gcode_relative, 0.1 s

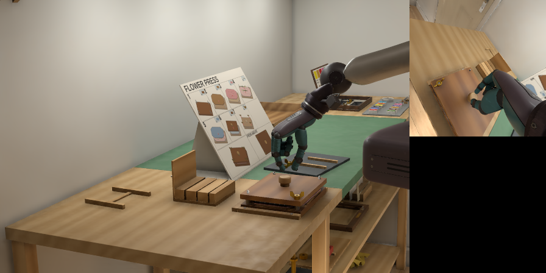R 478 -43 93, 2 0 -100, 67 74 1, 5, tips 15 32 124, 16 61 125, 6 43 75, -10 40 66, -21 39 59. Base. Camera -477 1111 505, 72 -66 -22, -68 -73 -4

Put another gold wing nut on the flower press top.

G91 G1 X15.5 Y-16.0 Z0.5 A0.2 B-0.3 C-6.3 S4.9
